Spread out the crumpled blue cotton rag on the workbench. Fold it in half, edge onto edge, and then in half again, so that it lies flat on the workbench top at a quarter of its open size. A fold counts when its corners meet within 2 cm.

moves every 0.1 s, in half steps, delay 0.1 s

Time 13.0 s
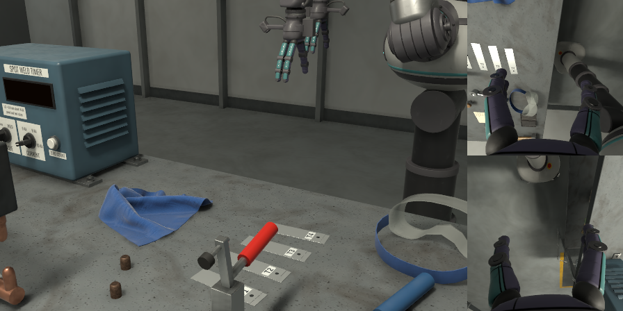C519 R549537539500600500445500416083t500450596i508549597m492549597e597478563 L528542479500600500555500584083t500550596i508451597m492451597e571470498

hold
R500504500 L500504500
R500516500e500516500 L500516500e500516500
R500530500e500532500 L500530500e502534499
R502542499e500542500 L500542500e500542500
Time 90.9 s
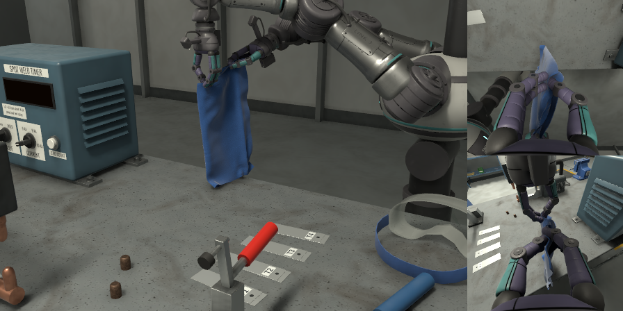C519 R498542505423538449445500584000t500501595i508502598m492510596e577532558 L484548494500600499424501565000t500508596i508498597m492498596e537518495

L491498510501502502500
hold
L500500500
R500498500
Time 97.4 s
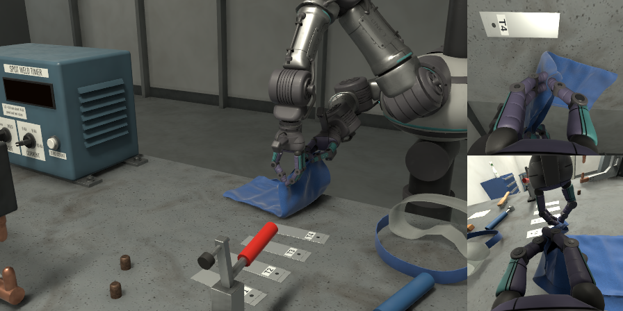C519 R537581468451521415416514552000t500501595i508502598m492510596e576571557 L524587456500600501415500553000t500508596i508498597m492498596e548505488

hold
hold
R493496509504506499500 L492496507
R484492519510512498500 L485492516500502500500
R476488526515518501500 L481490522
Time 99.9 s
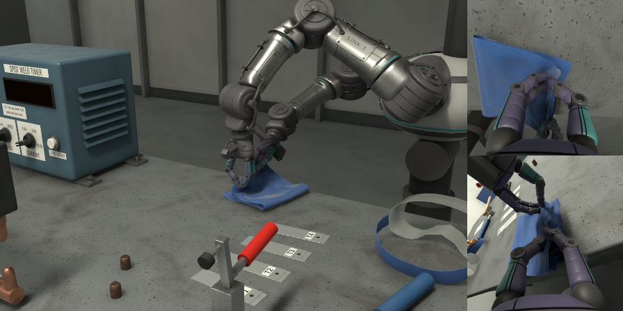C519 R511596496461540417438554556000t500501595i508502598m492511596e574560557 L502598479500600500416500555000t500508596i508498597m492499596e539520502

hold
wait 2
R498498501 L496498501
R495496504 L491496503
R493496505e502510499 L489498504
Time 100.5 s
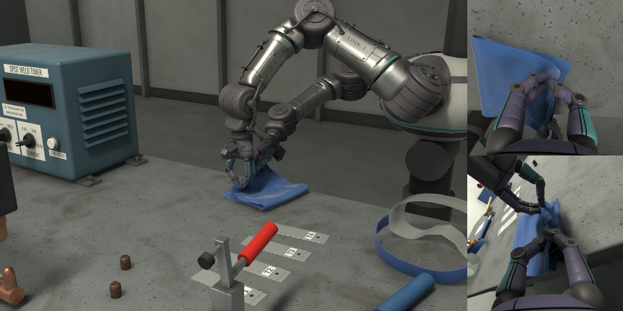C519 R511596496461540417438555556000t500501595i508502598m492511596e574560557 L502598479500600500416500555000t500508596i508498597m492499596e539521502

R491496505501500502500e501514497 L486500503
R495500504e502514499 L490504502
R499504503e502510499 L494508502
R503506501e501506502 L500510500
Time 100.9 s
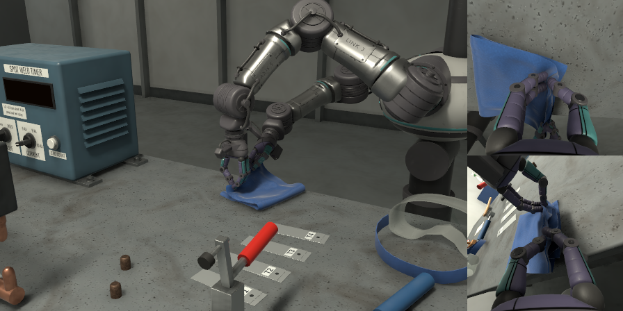C519 R510596497461540417437554556000t500501595i508502598m492511596e574563556 L499598480500600500416500555000t500508596i508498597m492499596e538522502

R505504496e501504502 L503510497
R505504496 L505508496
R506504498 L505506496
R506502498 L505506496
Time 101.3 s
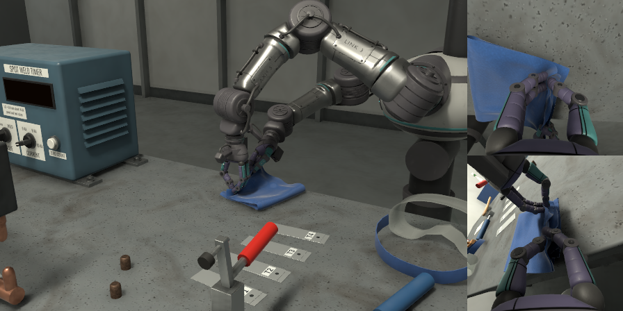C519 R510597496461539417437554556000t500501595i508502598m492511596e574564557 L500600479500600500416500555000t500508596i508498597m492499596e537523502

R504502499 L503506497
hold
hold
hold
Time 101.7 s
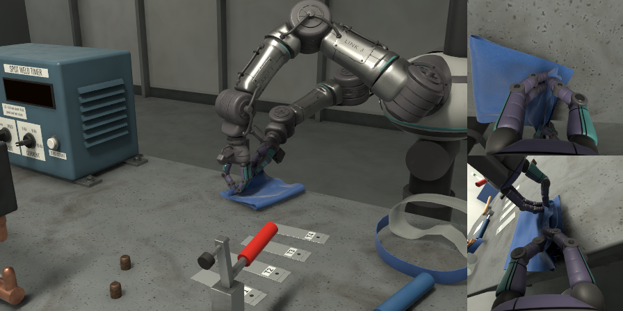C519 R511597496461540417437554556000t500501595i508502598m492511596e575564557 L500600479500600500416500555000t500508596i508498597m492498596e537523501

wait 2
R500496500t500504498i500493497
R499494503t500499500i500499498m500501500
R497494503t500488501i500509499m500504501
R498496505t500481501i500516499m500507501
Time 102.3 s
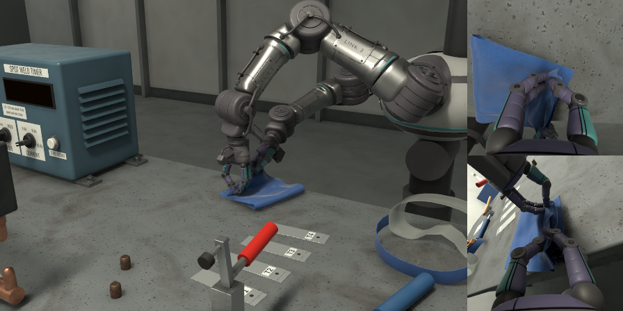C519 R511597496461540417437554556000t500501595i508502598m492511596e574563557 L500601479500600500416500555000t500508596i508498597m492498596e537523501

R498496507t500478502i500518500
R497496510t500478502i500519500
R493496515t500492500i500508500
R490496525499500498500t500499500i500502500
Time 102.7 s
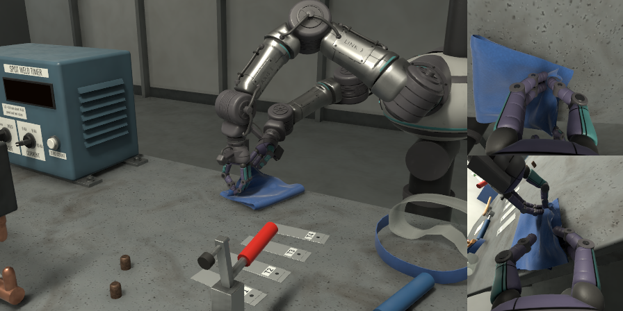C519 R510596498461540417437554556027t500480596i508519596m492517597e574563558 L500601479500600500416500555000t500508596i508498597m492498596e537523501

R490496531496502495500i500499500
R494496534490502491500
R502496540484504487500t500501500i500499500
R507496542481506484500
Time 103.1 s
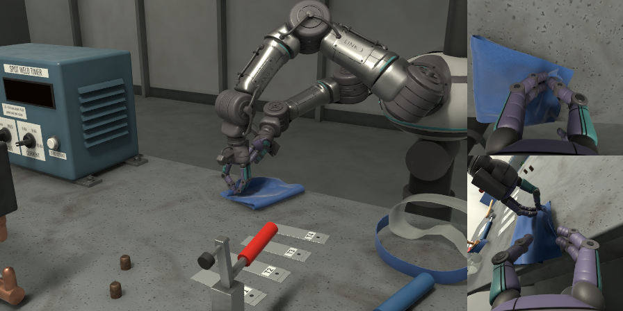C519 R509595505462537415441560553027t500480596i508519597m492518597e575564562 L500601479500600500416500555000t500508596i508498597m492498596e537523501

R508496538483504483500
R507498530486502486500
R504498516493502492500
hold
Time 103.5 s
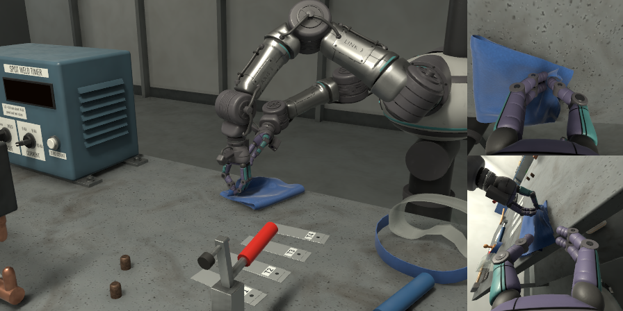C519 R510595512463532413449571548026t500481596i508519597m492518597e576565567 L500601479500600500416500555000t500508596i508498597m492498596e537523501

R500500500
hold
Lt500486493i500510495m500510495
Lt500492496i500504497m500503497
L497502503t500504499i500491500m500491500
L495502504t500513500i500482500m500482500
